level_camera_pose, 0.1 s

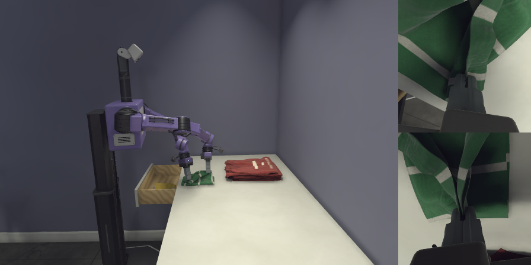R 39 594 1587, 0 97 -23, 2 23 97, 4. L -87 610 1526, 15 96 -23, 54 -28 -80, 2. Base. Camera 1456, -1 21 98, 100 3 0
R510648647500597477502523597004 L478653632515596477554472420002 B500500500

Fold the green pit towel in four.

R510649647500597477502523597003 L476650636515593466540463416002
